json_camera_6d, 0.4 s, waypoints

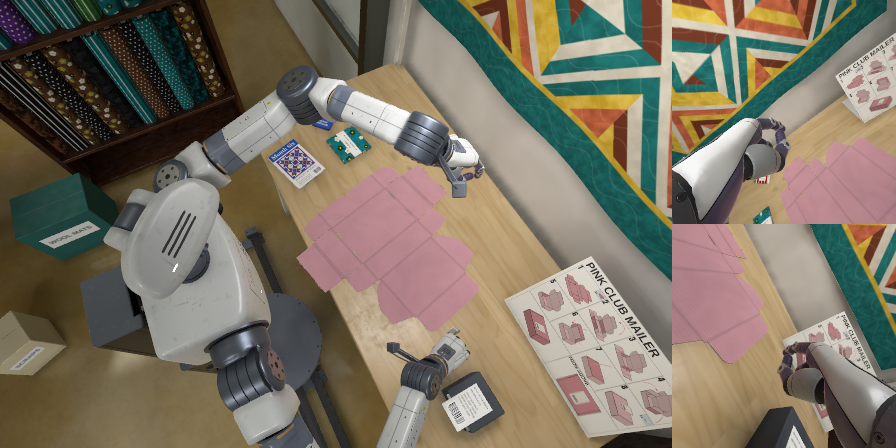R 311 353 1036, 34 45 83, 62 -77 16, 0, tips 33 78 95, 29 110 121, 5 41 64, -10 38 59, -22 38 55. L 246 -93 815, 2 40 92, -90 40 -15, 0, tips 33 -78 94, 29 -110 121, 6 -41 64, -10 -38 59, -22 -37 55. Base. Camera 2021, -2 -40 -92
{"right": {"position": [0.311, 0.353, 1.036], "rotation": [-0.708, -0.461, 0.535, 0.621, -0.767, 0.161], "gripper": 0.000, "thumb": [0.033, 0.078, 0.095], "index": [0.029, 0.110, 0.121], "middle": [0.005, 0.041, 0.064], "ring": [-0.010, 0.038, 0.059], "little": [-0.022, 0.038, 0.055]}, "left": {"position": [0.246, -0.093, 0.815], "rotation": [0.430, 0.823, -0.370, -0.902, 0.402, -0.155], "gripper": 0.000, "thumb": [0.033, -0.078, 0.094], "index": [0.029, -0.110, 0.121], "middle": [0.006, -0.041, 0.064], "ring": [-0.010, -0.038, 0.059], "little": [-0.022, -0.037, 0.055]}, "base": [0.000, 0.000, 0.000]}

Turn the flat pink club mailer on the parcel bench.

{"right": {"position": [0.216, 0.311, 1.120], "rotation": [-0.937, -0.179, 0.299, 0.306, -0.833, 0.460], "gripper": 0.000, "thumb": [0.033, 0.079, 0.095], "index": [0.029, 0.110, 0.121], "middle": [0.005, 0.041, 0.064], "ring": [-0.010, 0.038, 0.059], "little": [-0.021, 0.038, 0.054]}, "left": {"position": [0.246, -0.093, 0.815], "rotation": [0.430, 0.823, -0.371, -0.902, 0.402, -0.155], "gripper": 0.000, "thumb": [0.033, -0.078, 0.094], "index": [0.029, -0.109, 0.121], "middle": [0.006, -0.041, 0.064], "ring": [-0.010, -0.038, 0.059], "little": [-0.022, -0.038, 0.055]}, "base": [0.000, 0.000, 0.000]}
